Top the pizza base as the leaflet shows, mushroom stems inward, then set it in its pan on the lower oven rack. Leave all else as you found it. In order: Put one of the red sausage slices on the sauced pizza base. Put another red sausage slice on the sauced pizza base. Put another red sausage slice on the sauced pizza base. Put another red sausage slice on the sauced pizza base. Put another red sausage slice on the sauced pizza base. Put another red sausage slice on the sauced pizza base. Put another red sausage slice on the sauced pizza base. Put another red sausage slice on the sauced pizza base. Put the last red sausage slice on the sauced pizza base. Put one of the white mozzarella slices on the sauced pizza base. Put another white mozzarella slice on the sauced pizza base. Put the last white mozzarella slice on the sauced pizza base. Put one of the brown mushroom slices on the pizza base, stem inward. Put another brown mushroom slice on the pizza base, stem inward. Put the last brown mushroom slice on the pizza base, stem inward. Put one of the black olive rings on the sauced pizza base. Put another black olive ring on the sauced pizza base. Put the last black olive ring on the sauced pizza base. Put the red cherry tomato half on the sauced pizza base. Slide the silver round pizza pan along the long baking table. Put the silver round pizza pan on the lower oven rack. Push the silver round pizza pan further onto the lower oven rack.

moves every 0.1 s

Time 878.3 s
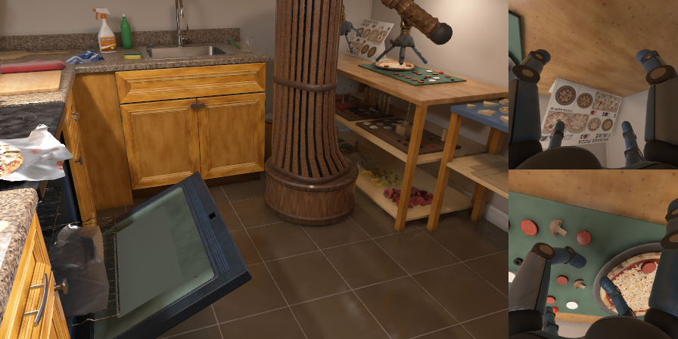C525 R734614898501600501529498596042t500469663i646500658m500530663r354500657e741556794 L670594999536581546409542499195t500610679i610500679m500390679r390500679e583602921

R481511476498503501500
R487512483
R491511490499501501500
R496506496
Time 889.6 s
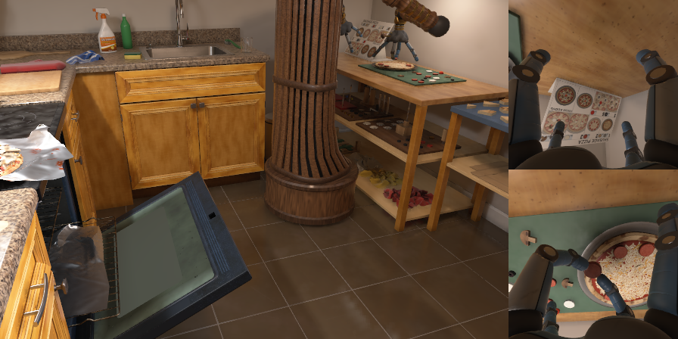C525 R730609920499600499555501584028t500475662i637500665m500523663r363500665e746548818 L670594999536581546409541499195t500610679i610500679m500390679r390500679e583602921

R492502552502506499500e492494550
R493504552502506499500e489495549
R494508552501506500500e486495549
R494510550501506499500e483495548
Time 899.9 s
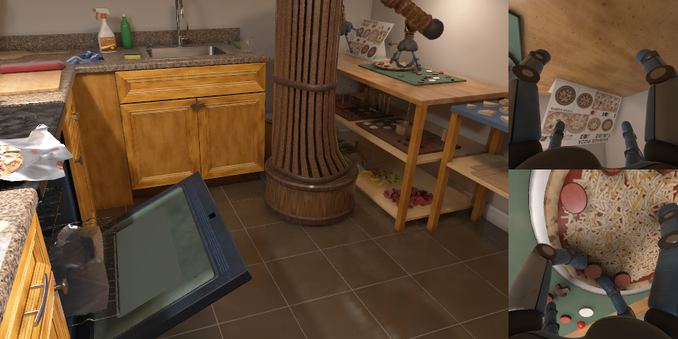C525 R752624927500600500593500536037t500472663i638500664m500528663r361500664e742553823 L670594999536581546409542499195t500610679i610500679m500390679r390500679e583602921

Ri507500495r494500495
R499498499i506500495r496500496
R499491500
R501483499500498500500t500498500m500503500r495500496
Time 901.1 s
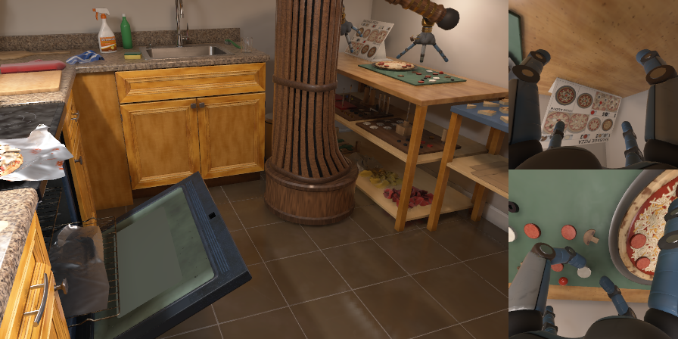C525 R772611906500600500533500594041t500470663i646500657m500531663r355500658e752538804 L670594999536581546409542499195t500610679i610500679m500390679r390500679e583603921

R528504470500469500500e504489480
R528504471500469500500
R525508473500469500500
R524510475500470499500
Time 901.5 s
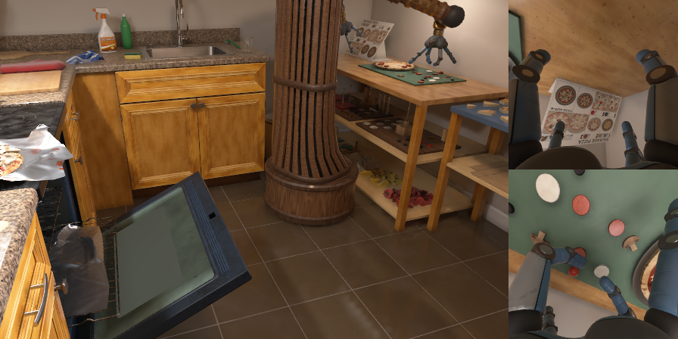C525 R785615893499600501486499599041t500470663i646500657m500531663r354500658e753534795 L670594999536581546409541499195t500610679i610500679m500390679r390500679e583602921

R517511481499475499500
R511512487499482499500e501497497
R505509494500491500500
R501504498
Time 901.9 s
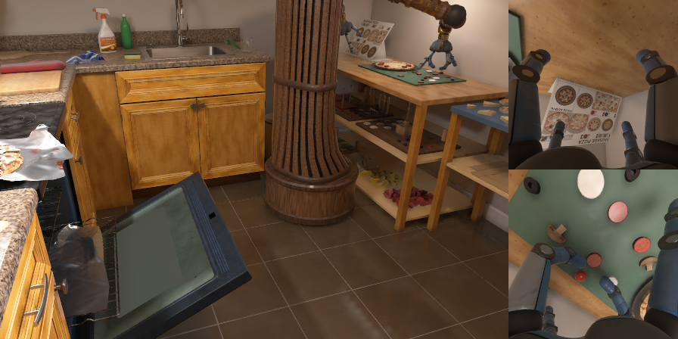C525 R789619888499600500464500593042t500470663i646500658m500531663r354500658e753533791 L670594999536581546409541499195t500610679i610500679m500390679r390500679e583603921

R498500500500500499500
R498499500
hold
hold
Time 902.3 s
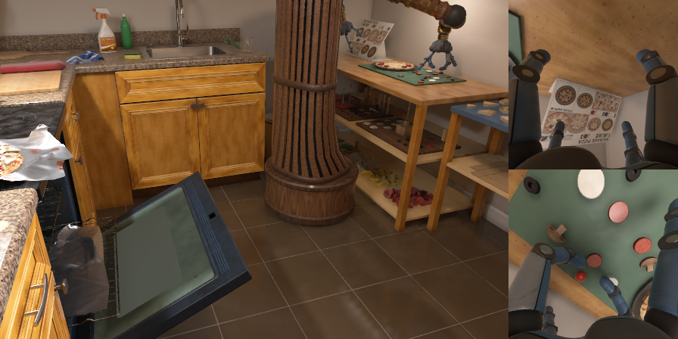C525 R789620888500600500463500593042t500470663i646500658m500531663r354500658e753533791 L670594999536581546409541499195t500610679i610500679m500390679r390500679e583603921

R497507500
R496515499
R497516499
R499513500t500504500m500497500
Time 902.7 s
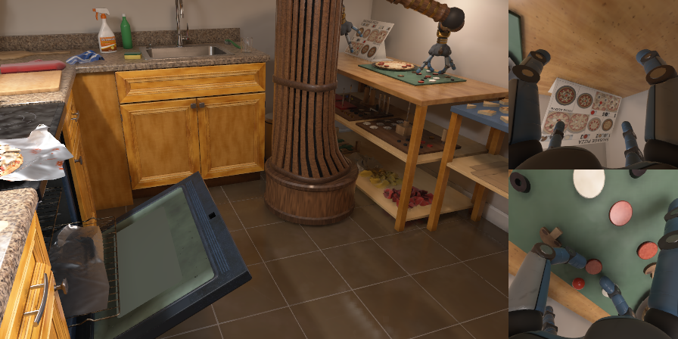C525 R789626888500600500464500593041t500470663i646500658m500530663r354500658e751536792 L670594999536581546409541499195t500610679i610500679m500390679r390500679e583603921

R498509500t500506500m500495500
R498504500m500495500
R499501500t500505500m500495500
Rt500505500m500495500
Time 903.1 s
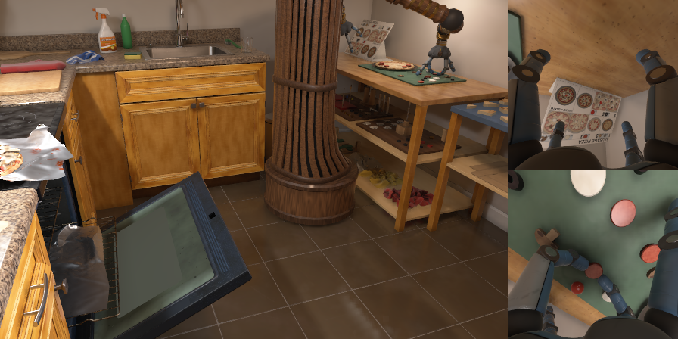C525 R789628888500600500464500593030t500476663i646500658m500525663r354500658e751538792 L670594999536581546409541499195t500610679i610500679m500390679r390500679e583602921

Rt500501499m500499499
Ri497500502m500498498r503500503
Ri496500503r505500505
Ri495500504
Ri495500504r502500502
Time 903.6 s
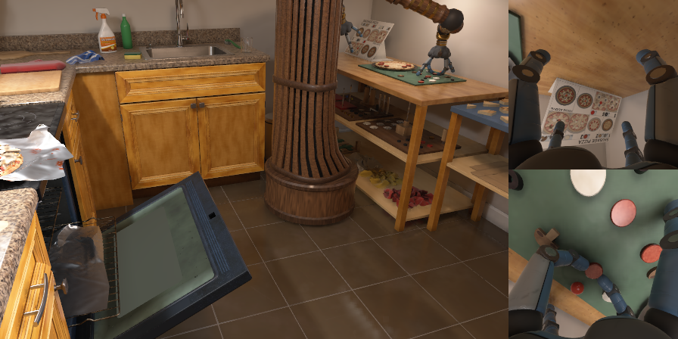C525 R789628888500600500464500593029t500476663i642500661m500525663r358500661e751538792 L670594999536581546409541499195t500610679i610500679m500390679r390500679e583603921

hold
R499497500i496500503
R499492500
R498485502
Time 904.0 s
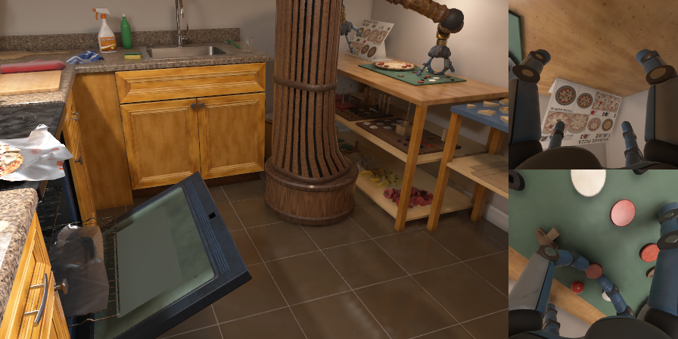C525 R789627888500600500464500593030t500476663i637500664m500525663r359500662e751538792 L670594999536581546409541499195t500610679i610500679m500390679r390500679e583603921

R495474510e506487508
R490466520e508483517
R486469532e507486528
R482477541e505490537
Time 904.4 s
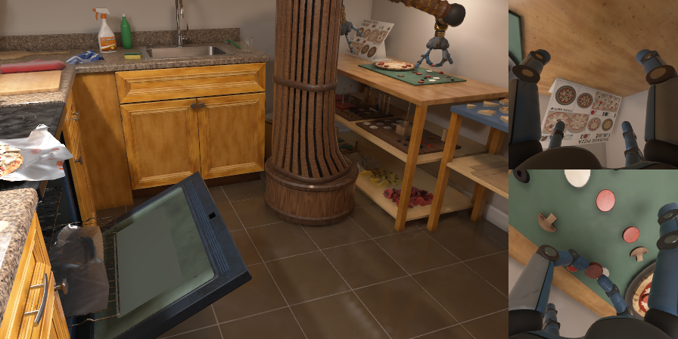C525 R785615896500600500464500593030t500476663i637500665m500525663r359500662e754531797 L670594999536581546409541499195t500610679i610500679m500390679r390500679e583602921

R481484546e502494543
R481488546e500495545
R479493546e498495546
R479495547
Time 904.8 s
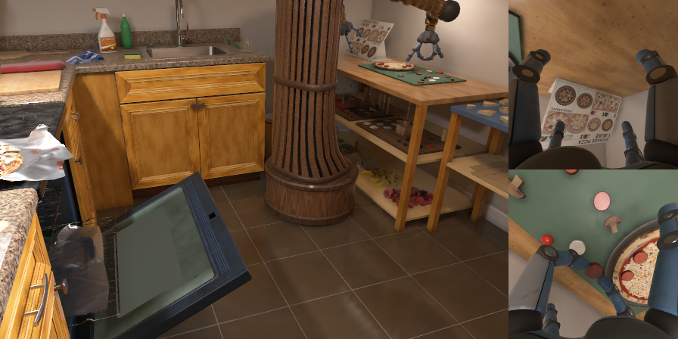C525 R778610917500600499464500593030t500476663i637500665m500525663r359500662e754529816 L670594999536581546409541499195t500610679i610500679m500390679r390500679e583603921

R480498547
R480501547
R480506546e486500548
R481510544e484501547
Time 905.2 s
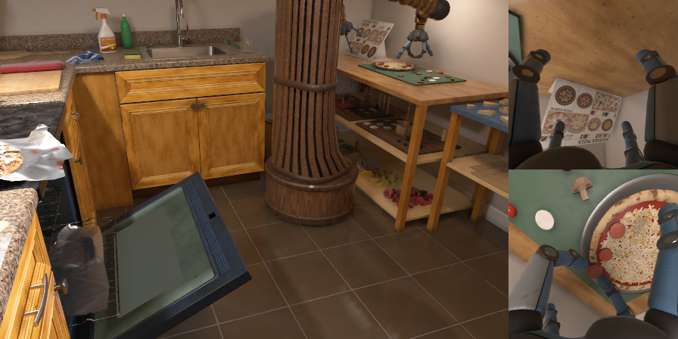C525 R769611939499600499464500593030t500476663i637500665m500525663r359500662e750528837 L670594999536581546409541499195t500610679i610500679m500390679r390500679e583602921

R484515538e482504542
R487519530
R491520518
R495519508
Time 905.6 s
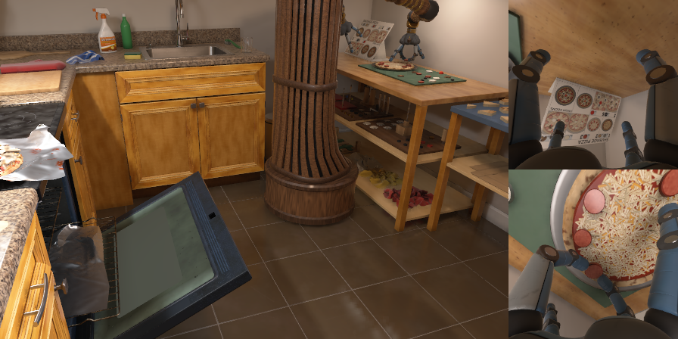C525 R764619953499600499464501593030t500476663i637500665m500525663r359500662e743531852 L670594999536581546409541499195t500610679i610500679m500390679r390500679e583602921

R499514502
R500509499r501500500
R499505498m500499500r500499500
R499502499t500499500m500501500r499500499
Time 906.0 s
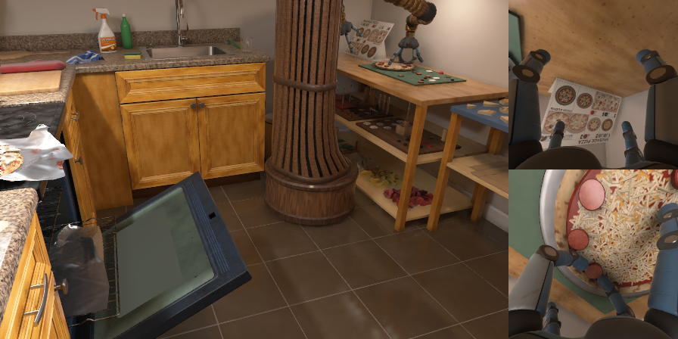C525 R763624953500600500464500593030t500476663i637500665m500525663r362500665e742533853 L670594999536581546409542499195t500610679i610500679m500390679r390500679e583602921

R500500499t500498500m500502500
Rt500498500m500502500
Rt500497500m500503500
Rt500498500m500501500
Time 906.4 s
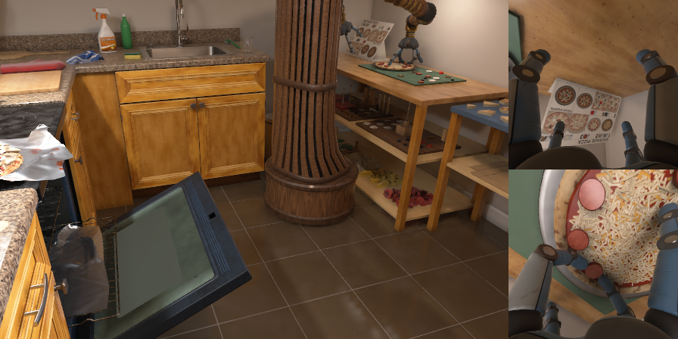C525 R764624953500600500464500593034t500473663i637500665m500527663r362500665e742533853 L670594999536581546409542499195t500610679i610500679m500390679r390500679e583602921

hold
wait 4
R500499498
hold
hold
